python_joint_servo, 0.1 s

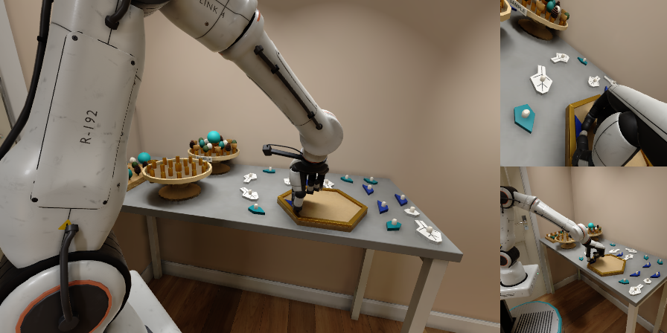R joints 7 11 115 39 40 -90, 617 42 24, 1 3 -100, 82 58 3, 1, tips 24 50 155, 26 81 157, 9 62 100, -14 58 89, -30 57 80. Torso joints 360. Base. Camera 52 -300 361, 68 66 -32, 70 -71 3
arm.servo_j([0.130, 0.190, 2.006, 0.681, 0.704, -1.567])
arm.gripper.move(0.001)
arm.move_thumb(0.024, 0.050, 0.155)
arm.move_index(0.026, 0.081, 0.157)
arm.move_middle(0.009, 0.062, 0.100)
arm.move_ring(-0.014, 0.058, 0.089)
arm.move_little(-0.030, 0.057, 0.080)
torso.move(0.360)
base.move(0.000, 0.000, 0.000)

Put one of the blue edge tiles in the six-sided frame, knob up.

arm.servo_j([0.129, 0.192, 2.008, 0.685, 0.701, -1.571])
arm.gripper.move(0.004)
arm.move_thumb(0.024, 0.046, 0.155)
arm.move_index(0.026, 0.083, 0.156)
arm.move_middle(0.009, 0.062, 0.101)
